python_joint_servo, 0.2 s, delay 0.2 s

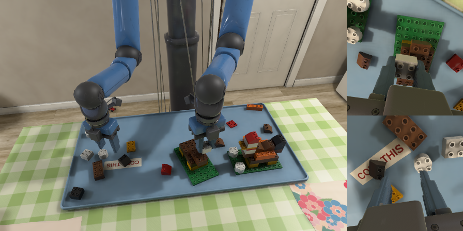R joints 16 11 96 0 -108 9, 467 -327 69, 0 1 -100, -41 -91 -1, 46. L joints -26 29 75 0 -105 41, 535 -11 104, 0 0 -100, 26 -97 0, 30. Torso joints 829. Base. Camera 975 -134 674, -72 5 -69, 10 99 -4
right.servo_j([0.272, 0.189, 1.669, 0.002, -1.878, 0.152])
right.gripper.move(0.046)
left.servo_j([-0.448, 0.501, 1.310, 0.003, -1.826, 0.713])
left.gripper.move(0.030)
torso.move(0.829)
base.move(0.000, 0.000, 0.000)

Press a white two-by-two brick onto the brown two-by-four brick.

right.servo_j([0.351, 0.182, 1.617, -0.006, -1.811, -0.027])
left.servo_j([-0.456, 0.588, 1.144, 0.003, -1.745, 0.756])
left.gripper.move(0.000)
